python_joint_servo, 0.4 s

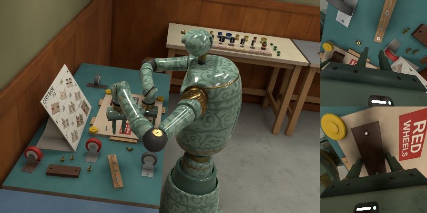R joints 88 1 -97 109 -136 104 -22, 316 67 33, 0 2 -100, 99 14 0, 68. L joints 75 73 -53 125 140 -132 38, 390 337 158, 0 0 -100, 87 49 -1, 31. Torso joints 287. Base. Camera 41 1597 1073, 12 -86 -50, -97 -20 12
right.servo_j([1.543, 0.012, -1.690, 1.904, -2.369, 1.820, -0.379])
right.gripper.move(0.068)
left.servo_j([1.301, 1.271, -0.927, 2.185, 2.449, -2.306, 0.665])
left.gripper.move(0.031)
torso.move(0.287)
base.move(0.000, 0.000, 0.000)

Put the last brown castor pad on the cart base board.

right.servo_j([1.615, 0.065, -1.608, 1.976, -2.311, 1.897, -0.412])
left.servo_j([1.248, 1.236, -0.932, 1.953, 2.301, -2.244, 0.702])
left.gripper.move(0.042)
